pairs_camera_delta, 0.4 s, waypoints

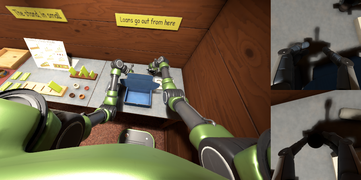R 178 -200 975, 8 22 97, 97 22 -13, 37, tips 0 -28 146, 12 24 147, -12 27 147. L -27 -123 857, 19 14 97, 88 41 -23, 35, tips 0 27 145, 12 -26 147, -12 -26 147. Base. Head 8 60. Camera 1592, 0 -50 -87

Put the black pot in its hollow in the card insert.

R: position x=+4 y=-7 z=-28 rotation rx=-0.6 ry=+0.8 rz=+2.4 grip=-19 thumb thumb_x=+0 thumb_y=+17 thumb_z=-5 index index_x=+0 index_y=-10 index_z=-3 middle middle_x=+0 middle_y=-13 middle_z=-3 | L: position x=+0 y=+0 z=+0 grip=+1 thumb thumb_x=+0 thumb_y=+0 thumb_z=+0 index index_x=+0 index_y=+0 index_z=+0 middle middle_x=+0 middle_y=+0 middle_z=+0 | base forward=+0 left=+0 turn_left=+0.0
